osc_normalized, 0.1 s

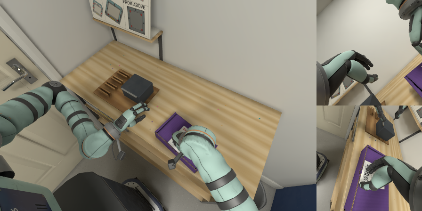R 433 -56 82, -10 -21 -97, 43 87 -24, 36, tips 13 16 105, 18 65 106, 4 64 105. L 429 113 166, 83 -4 -56, -56 3 -83, 24, tips 13 -21 104, 18 -58 105, 4 -57 105. Base. Camera 281 -133 646, 36 40 -84, 68 -73 -6

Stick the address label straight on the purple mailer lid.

[0.002, 0.000, -0.022, 0.000, 0.000, 0.000, 0.11, 0.000, 0.000, 0.000, 0.000, 0.000, 0.000, 0.000, -0.006, -0.002, 0.005, 0.002, 0.001, 0.000, 0.000, 0.000, 0.40, 0.000, 0.000, 0.000, 0.000, 0.000, 0.000, 0.000, 0.000, 0.000, 0.000, 0.000, 0.000]
